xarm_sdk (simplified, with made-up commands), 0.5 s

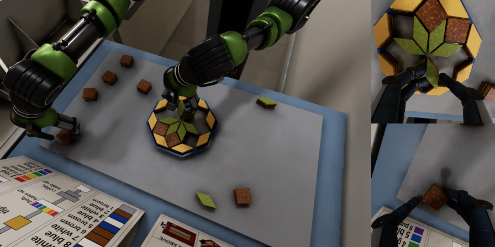R 716 -318 43, 0 0 -100, -59 81 0, 53, tips 0 -36 145, 12 35 147, -12 34 146. L 496 -19 65, 0 0 -100, 4 -100 0, 21, tips 0 19 145, 12 -21 146, -12 -15 147. Base. Camera 783 116 587, -41 -17 -90, -39 92 0
right.set_servo_cartesian([715.6, -318.5, 43.5, -180.0, 0.0, -144.0])
right.set_gripper_position(359)
right.move_thumb(0.0, -35.9, 145.5)
right.move_index(11.5, 34.5, 146.6)
right.move_middle(-11.5, 34.5, 146.5)
left.set_servo_cartesian([496.2, -19.4, 65.0, -179.9, 0.2, 2.2])
left.set_gripper_position(138)
left.move_thumb(0.0, 19.3, 145.3)
left.move_index(11.5, -21.3, 146.2)
left.move_middle(-11.5, -15.3, 146.7)
base.move(0.0, 0.0, 0.0)

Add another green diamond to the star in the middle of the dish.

right.set_servo_cartesian([715.3, -318.6, 43.2, -179.9, 0.0, -144.0])
right.set_gripper_position(360)
right.move_thumb(0.0, -36.2, 145.5)
right.move_index(11.5, 34.9, 146.6)
right.move_middle(-11.5, 34.7, 146.5)
left.set_servo_cartesian([495.7, -18.4, 61.8, -180.1, -0.1, 4.8])
left.set_gripper_position(122)
left.move_thumb(0.0, 18.0, 145.0)
left.move_index(11.5, -20.8, 146.7)
left.move_middle(-11.5, -13.8, 146.2)
base.move(0.0, 0.2, 0.0)
